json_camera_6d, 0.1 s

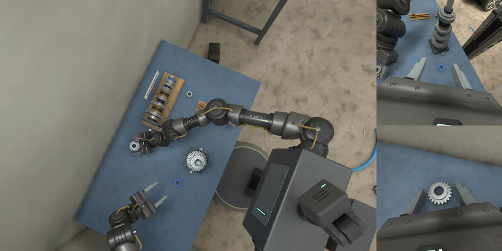R -288 109 1208, -75 21 62, -18 -98 11, 74. L -130 292 997, 62 -38 69, 59 80 -9, 62. Camera 1231, 0 -11 -99
{"right": {"position": [-0.288, 0.109, 1.208], "rotation": [-0.631, 0.030, -0.775, -0.180, -0.978, 0.108], "gripper": 0.074}, "left": {"position": [-0.130, 0.292, 0.997], "rotation": [0.522, -0.460, -0.718, 0.587, 0.804, -0.088], "gripper": 0.062}}

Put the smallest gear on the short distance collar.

{"right": {"position": [-0.288, 0.110, 1.209], "rotation": [-0.631, 0.030, -0.775, -0.179, -0.978, 0.108], "gripper": 0.042}, "left": {"position": [-0.131, 0.292, 0.997], "rotation": [0.521, -0.460, -0.719, 0.587, 0.804, -0.088], "gripper": 0.062}}
